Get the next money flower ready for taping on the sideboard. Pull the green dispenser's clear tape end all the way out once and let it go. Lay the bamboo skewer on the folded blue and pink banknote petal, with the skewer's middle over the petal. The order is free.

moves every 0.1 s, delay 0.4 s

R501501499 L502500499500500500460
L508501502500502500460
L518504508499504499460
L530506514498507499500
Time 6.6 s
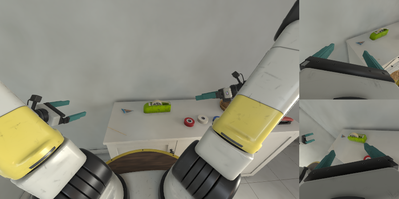C536 R571597383425550542562532572110e583505304 L402606365529543586586528457110e418499279

L540507519498509499500
L545508522498510498462
L547508523497511498500
L547507523497511499500
L547508523497511499500
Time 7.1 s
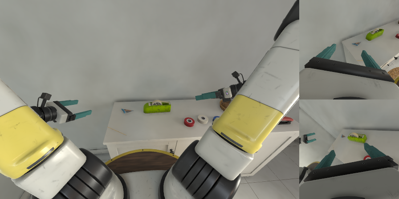C536 R571597383425551542562532572110e583505304 L414608372539544581581525448076e418500283

L547508523497511499500
L547507523497511499500
L547507522497510499500
L547507522497510499500
L547506523497511499500
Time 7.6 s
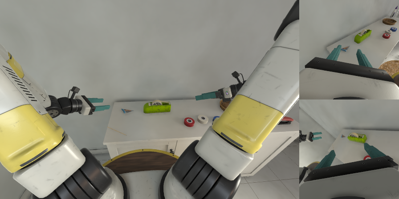C536 R571597383425551542562532572110e582505304 L439613386556547568569519430060e417504295

L546506523497511500500
L546506522497510500500
L546506522497510500500
L546507522497510500500
L546508522497510500500
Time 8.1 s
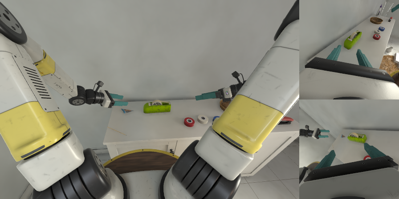C536 R571597383425551542562532572110e582505303 L465616399570550551552513416060e418510311

L545509522497510501500
L545509522497511501500
L545510522497510500500
L544511521497510501500
L543511521498510501500
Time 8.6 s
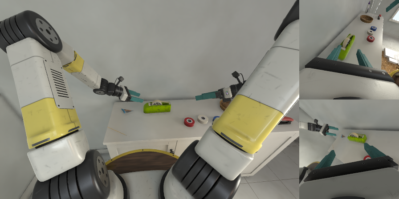C536 R571597383425551542562532572110e582505303 L490621413579553532534507406060e426519329

L541512520498509501500
L534510516498507501500
L524507511499505501500
L514504505
L506502501
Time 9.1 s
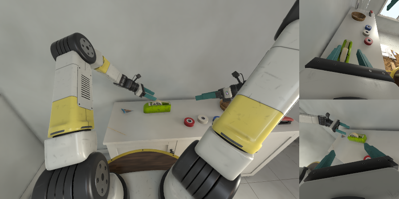C536 R571597383425551542562532572110e582505303 L514627425582555512514501401060e442533347

hold
L500500499500500500500
hold
L502500499500500500476
L506505499
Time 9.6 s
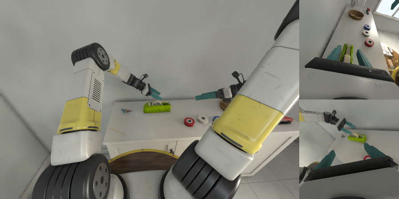C536 R571597383425551542562532572110e582505303 L520629429582556508509500400060e447538352

L512513499
L518520499
L522523500
L521522500
L516517499
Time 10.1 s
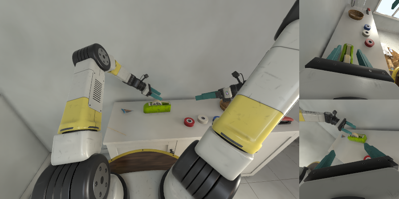C536 R571597383425551542562532572110e582505303 L522631429582556507509500400060e449540353

L509510499
L505505498
hold
L501500498500500500464
hold
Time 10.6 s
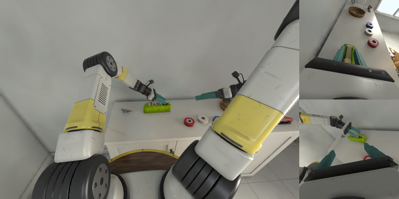C536 R571597383425551542562532572110e582505303 L531641430583556507509500400036e453548357

hold
hold
hold
hold
hold
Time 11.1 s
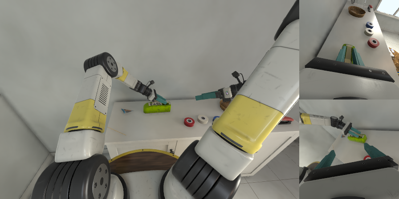C536 R571597383425551542562532572110e582505303 L532641429583556507509500400017e453548357

hold
L501501498
L502501498
hold
hold
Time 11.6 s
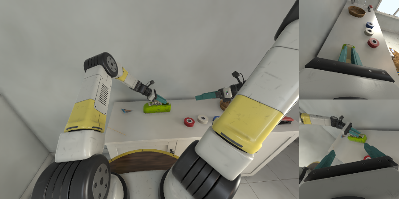C536 R571597383425551542562532572110e582505303 L531641429583556507509500400017e453548357

L510498498
L518495499
L522494499
L522494499
L521494499
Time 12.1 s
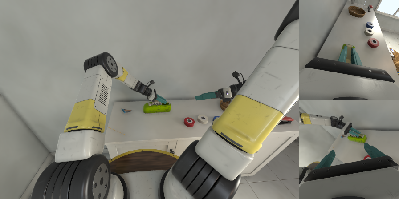C536 R571597383425551542562532572110e582505303 L532641429583556507509500400017e453548357

L518495499
L511498499
L505500498500500500519
hold
hold
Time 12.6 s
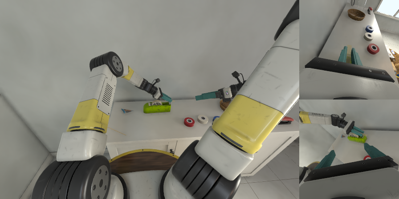C536 R571597383425551542562532572110e582505303 L543637430582556507509500400017e460547357

hold
hold
hold
hold
hold
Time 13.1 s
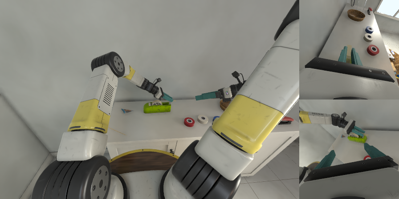C536 R571597383425551542562532572110e582505303 L544637430583556507509500400023e460547357

hold
R491506497500499498460 L495489498
R479512495500498496460 L488479497501499500534
R467516493500498495460 L475476492501497500500
R461520493500498494500 L465478486500494500500
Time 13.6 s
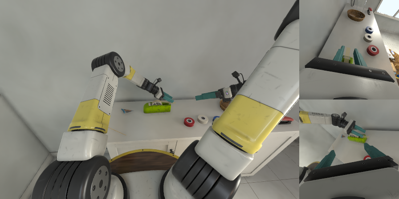C536 R571597383425551542562532572110e582505303 L544637430583556507509500400036e461547357

R457522492500497493500 L458482483500492500500
R457522491500496492460 L456487481500491500500
R456521492500496492466 L455489480499490500500
R456521492500496492500 L456489480499490500500
R457521491500496492500 L455489481500490500500
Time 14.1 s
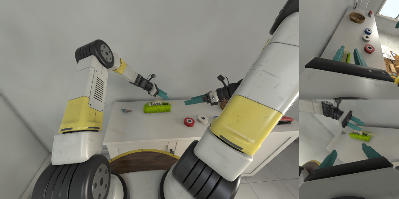C536 R551606380428558539561526575074e575501301 L528625425581556515518501402059e449532348

R456521491500497492500 L455488481500490500500
R456521491500497493500 L455488480500491500500
R456521491499496493500 L455488480500491501500
R456520492499496492500 L456488480500490501500
R456520492500496492500 L456487480500490500500
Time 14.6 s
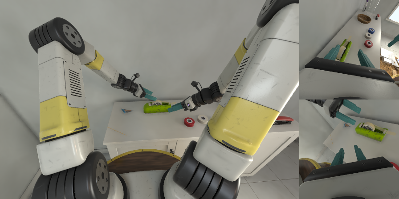C536 R529617376435567535559517579040e569499302 L504620416577556529535500406070e435521335

R456521491500496493500 L455487480500491500500
R456523491500495493500 L455488480500491500500
R456523491500495493500 L455488481499490500500
R457523491500496493500 L455488481499490500500
R459523491499496494500 L457490481500491500500
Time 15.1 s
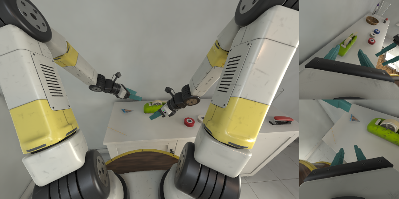C536 R500629372443577529555509583040e562500312 L476611404569557545554501416070e427506311

R461522491499496494500 L459491482500492500500
R463522493500497494500 L459492481500491500500
R463522492500496494500 L456492480500490500500
R469519493500496495500 L456493480500490501500
R478514495501498497500 L458494481500491501500
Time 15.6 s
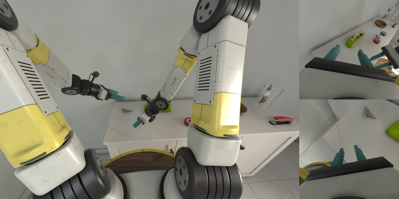C536 R477641368452584523548504588040e541504326 L450605394560557557569500428070e427499295

R489508496501499498500 L466496484500493500500
L476498488500495500500
L488498494500497500500
L497499497
hold
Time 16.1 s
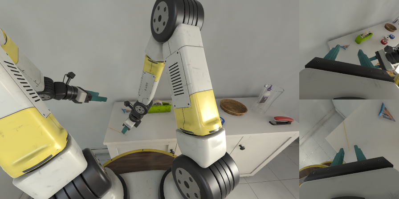C536 R462649366458588521543500590040e519508328 L427602383548557566581500441070e429496285

hold
hold
hold
hold
L503500500
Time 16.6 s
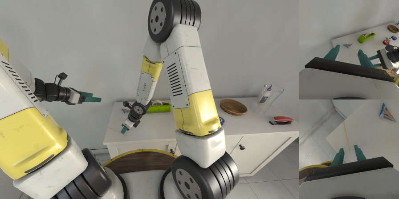C536 R462649366458588521543500590040e519508328 L423601382547557568582500443070e429496284

hold
hold
R492510501500500500486e492515517
R485519504e479522521
R485522505e471522517
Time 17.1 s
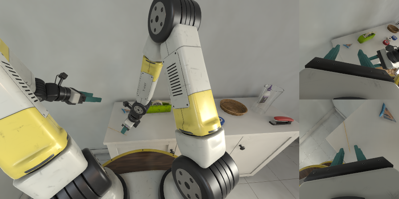C536 R462649366458588521543500590040e519508328 L423601382547557567582500443070e429496284

R488520504e474521514
R493516501e481518513
R498512499e487515511
R501507499e493511509
R499502500 L502500498
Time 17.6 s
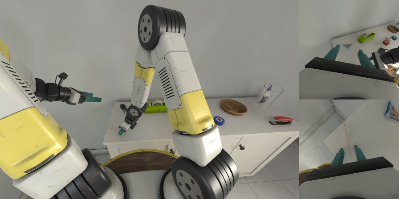C536 R456658368458588520543500590027e509514333 L423601382547557567582500443070e429496284

L501501499
hold
hold
hold
R501502498
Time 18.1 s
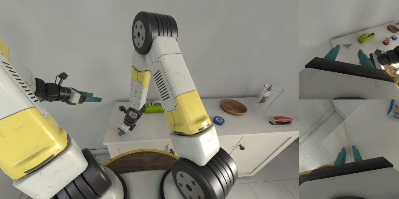C536 R455659368458588521543500590026e507516333 L423601382547557568582500443070e429496284

R501503498500500500474
R501502498
hold
hold
hold
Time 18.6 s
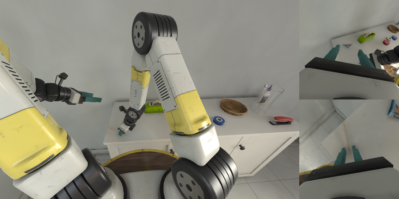C536 R455660368458588521543500590026e507516333 L423601382547557568582500443070e429496284

hold
hold
hold
R501490499
R502481502500499500500
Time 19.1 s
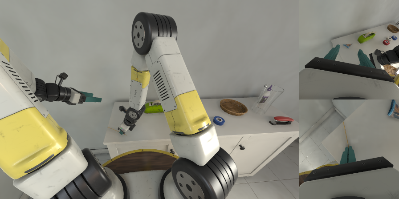C536 R455660368458588521544500590001e507516333 L423601382547557567582500443070e429496284

R504482512500495501500
R505488523500491502500
R506495529500491502500
R505499530501491502500
R505499530501491502500
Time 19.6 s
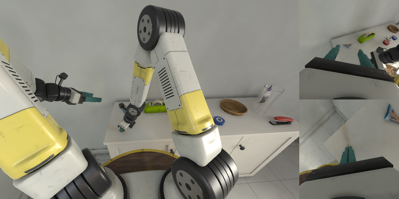C536 R455654370457588520542500591001e511513332 L423601382547557568582500443070e429496284

R507498535501489502500
R508496542501487503500
R509496546500487504500
R509497546500486504500
R509501544500486503500
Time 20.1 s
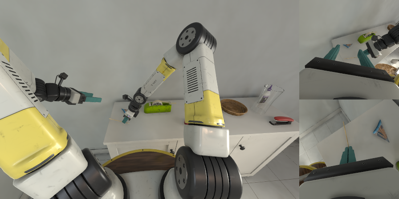C536 R458651389452587512522499598001e552531353 L423601382547557567582500443070e429496284

R508505542500487502500
R506506532500490502500
R505506521500493502500
R504504511501496501500
hold
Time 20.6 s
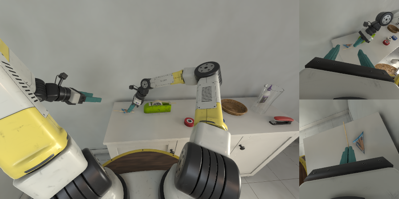C536 R462651415447585498496500600001e569565364 L423601382547557568582500443070e428496284

hold
hold
R502504504500501500500
R503509508500502500500
R502511506
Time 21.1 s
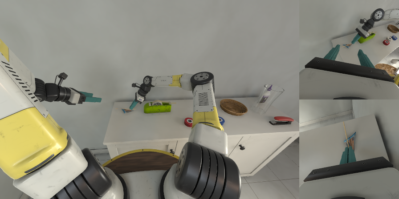C536 R463652421446584494489500599001e568573366 L423601382547557568582500443070e429496283

R502509503
R502508500
R501507499
R501505499
hold
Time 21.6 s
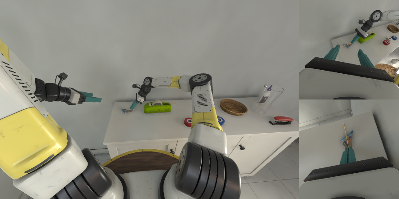C536 R464656424446584495491501600001e567575367 L423601382547557568582500443070e429496283

hold
hold
hold
hold
R502500498
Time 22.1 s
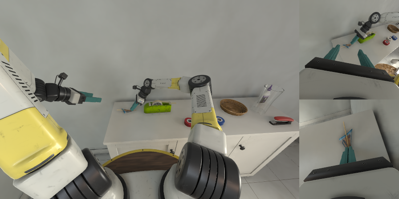C536 R464659424446584495491500600001e566577367 L423601382547557568582500443070e429496283

hold
hold
hold
R501500498500500500513
hold
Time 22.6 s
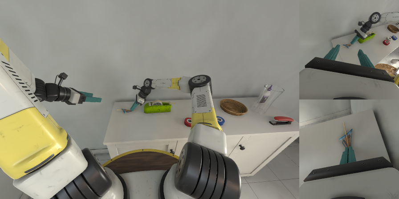C536 R464659424446584495491500600001e567577367 L423601382547557568582500443070e429496283

hold
hold
hold
hold
R503494499
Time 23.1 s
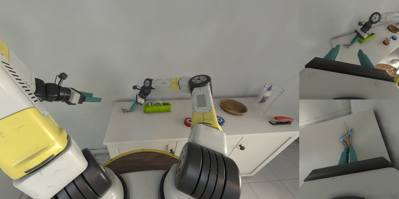C536 R464659424446584495491501600014e567577367 L423601382547557568582500443070e429496283

R506485500
R512476500501500500540
R521470500501500501540
R529468501500500501540
R532471501499500500540
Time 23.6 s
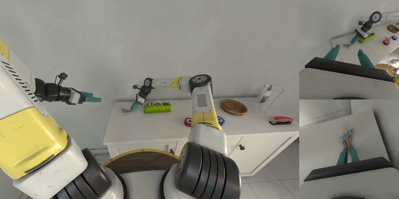C536 R465657424446584495491500600014e567576367 L423601382547557567582500443070e429496283

R527477501500500500540
R519484501500500500525e492496502
R512491501e487499505
hold
hold
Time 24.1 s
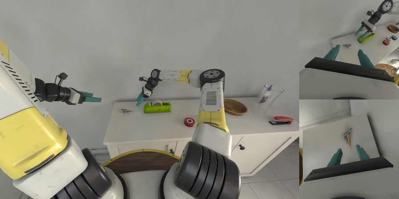C536 R479640425446584496491500600054e578567361 L423601382547557568582500443070e428496284

hold
R501500498
hold
hold
hold
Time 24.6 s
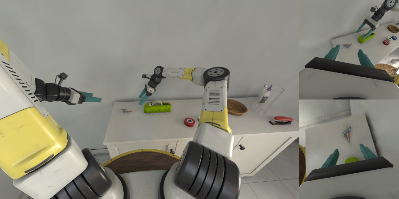C536 R482637426446584495491500600079e579565360 L423601382547557567582500443070e428496284

hold
hold
hold
hold
hold
